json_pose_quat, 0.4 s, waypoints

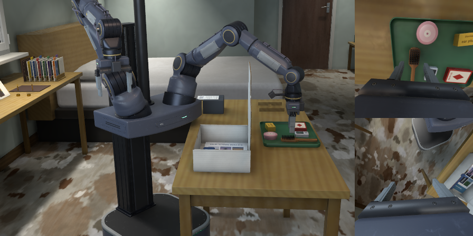R 269 -372 294, 0 0 -100, 30 96 0, 100. L 614 265 65, -1 0 -100, -60 80 0, 52. Base. Camera 1513 -1222 643, -70 65 -30, 69 72 -4
{"right": {"position": [0.269, -0.372, 0.294], "rotation": [0.001, 0.150, 0.989, -0.001], "gripper": 0.100}, "left": {"position": [0.614, 0.265, 0.065], "rotation": [0.003, 0.315, -0.949, -0.001], "gripper": 0.052}, "base": [0.000, 0.000, 0.000]}

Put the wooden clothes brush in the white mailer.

{"left": {"position": [0.613, 0.265, 0.021], "rotation": [0.000, 0.317, -0.949, 0.000], "gripper": 0.049}}
